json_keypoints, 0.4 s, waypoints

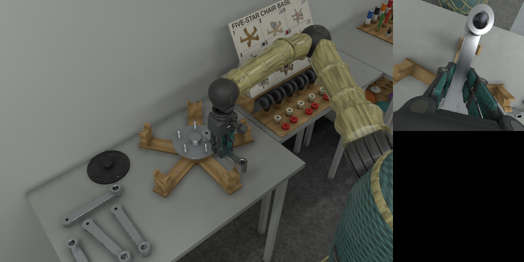R 468 -400 130, 0 0 -100, 79 61 0, 28. Camera 502 416 1033, 4 -70 -71, -100 -1 -4
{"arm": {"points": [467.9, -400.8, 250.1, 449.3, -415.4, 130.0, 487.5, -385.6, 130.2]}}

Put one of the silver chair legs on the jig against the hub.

{"arm": {"points": [470.6, -385.6, 246.0, 456.3, -396.4, 125.8, 486.3, -373.4, 126.1]}}
